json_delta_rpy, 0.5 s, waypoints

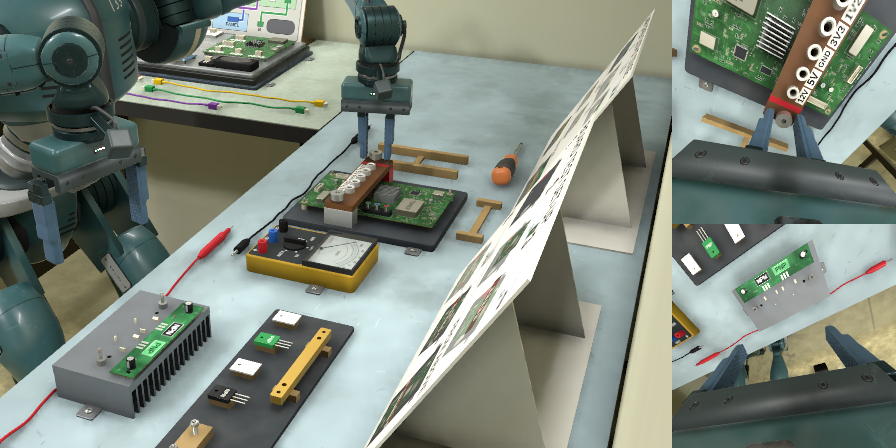R 451 -262 959, 0 0 -100, 0 -100 0, 110. L 436 313 867, 0 -1 -100, -89 -46 0, 29. Base. Camera 1192 -788 1413, -54 71 -46, 80 61 0

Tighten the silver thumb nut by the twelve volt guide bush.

{"right": {"position": {"x": 0.0, "y": 0.1, "z": 0.0}}, "left": {"position": {"x": -0.4, "y": -0.4, "z": 0.1}, "rotation": {"roll": 0.1, "pitch": -0.1, "yaw": -43.7}, "grip": 0.00}}
